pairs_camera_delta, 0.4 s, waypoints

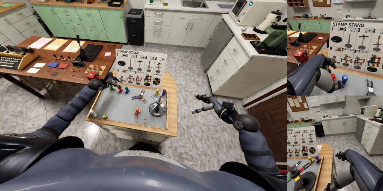R 311 52 569, -60 16 78, 44 -76 49, 96, tips 15 -12 123, 21 106 124, 4 106 125, -13 107 122, -28 104 102. L -188 -91 734, 54 27 79, 34 79 -51, 26, tips 15 -18 124, 15 -75 126, 6 -44 74, -10 -40 66, -21 -39 60. Base. Head 8 57. Camera 717, 0 -54 -84

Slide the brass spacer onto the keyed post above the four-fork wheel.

R: position x=+0 y=+0 z=+0 thumb thumb_x=+0 thumb_y=+0 thumb_z=+0 | L: position x=-140 y=-48 z=+64 rotation rx=-0.2 ry=-10.7 rz=-17.5 grip=-1 thumb thumb_x=+0 thumb_y=+0 thumb_z=+0 index index_x=+0 index_y=+0 index_z=+0 middle middle_x=+0 middle_y=+0 middle_z=+0 little little_x=+0 little_y=+0 little_z=+0 | base forward=+0 left=+0 turn_left=+0.0
